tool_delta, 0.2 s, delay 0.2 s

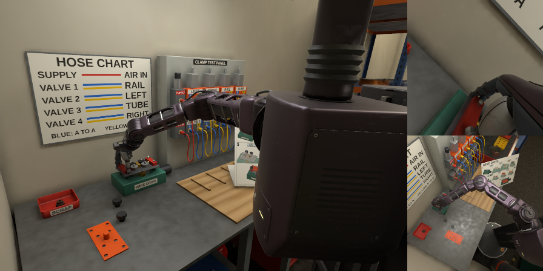R -298 405 824, 0 100 0, -71 0 71, 65, tips 13 2 105, 19 81 106, 5 78 105, -9 34 48, -18 34 43. Base. Camera 497, 1 30 95, 100 -4 0

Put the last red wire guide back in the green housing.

R500501496500500499507t500497500i500502499m500504500r500500500l500500500 B500500500
